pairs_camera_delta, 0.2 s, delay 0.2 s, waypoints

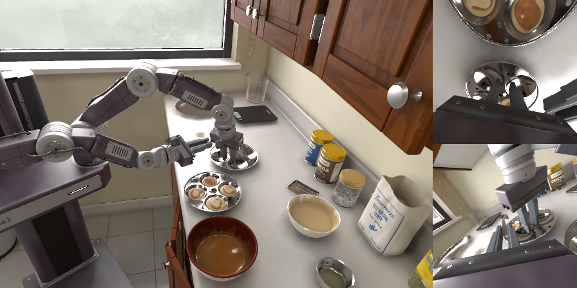R -35 -4 1046, 77 -23 60, 56 69 -46, 13. L 50 55 1061, 11 65 75, -87 -30 38, 24. Camera 652, 5 -83 -55

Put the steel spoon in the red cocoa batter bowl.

R: position x=-20 y=+16 z=-26 rotation rx=-9.9 ry=+3.6 rz=-11.8 grip=-13 | L: position x=+1 y=+1 z=+2 rotation rx=-0.1 ry=-0.2 rz=+0.1
